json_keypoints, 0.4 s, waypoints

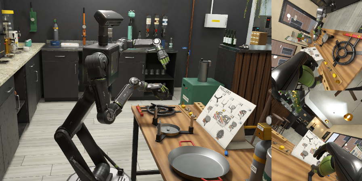R 437 18 197, 62 9 -78, 76 16 63, 22, tips 15 28 125, 23 65 126, 6 65 125, -10 40 66, -21 39 60. L 404 427 313, 42 -2 -91, -14 98 -9, 17, tips 16 -24 124, 15 -70 125, 7 -44 74, -10 -40 66, -21 -39 59. Base. Camera 527 -1689 734, -16 95 -28, 98 18 5
{"right": {"points": [361.9, 6.7, 290.7, 420.5, 14.1, 184.1, 452.8, 21.1, 210.8], "thumb": [15.5, 27.8, 124.5], "index": [23.4, 65.3, 125.6], "middle": [6.4, 65.2, 125.5], "ring": [-9.8, 40.1, 65.9], "little": [-21.0, 38.8, 59.8]}, "left": {"points": [353.4, 429.9, 421.4, 401.7, 445.4, 311.0, 407.1, 408.5, 314.6], "thumb": [15.5, -24.2, 124.0], "index": [15.3, -69.5, 125.3], "middle": [6.7, -43.8, 73.7], "ring": [-10.0, -40.0, 66.1], "little": [-21.5, -38.8, 59.4]}, "base": [0.0, 0.0, 0.000]}

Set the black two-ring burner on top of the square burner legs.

{"right": {"points": [362.2, 7.8, 290.5, 420.5, 15.1, 183.7, 453.2, 22.1, 210.7], "thumb": [15.4, 27.9, 124.5], "middle": [6.5, 65.3, 125.5], "ring": [-9.9, 40.2, 65.8], "little": [-20.8, 38.7, 59.9]}, "left": {"points": [353.7, 431.0, 420.9, 398.7, 468.6, 308.5, 410.6, 387.5, 316.2], "thumb": [15.4, 2.7, 125.2], "index": [20.2, -99.0, 125.6], "middle": [3.4, -74.6, 120.0], "ring": [-10.0, -40.0, 66.5], "little": [-20.6, -38.9, 59.8]}, "base": [0.0, -0.1, 0.000]}
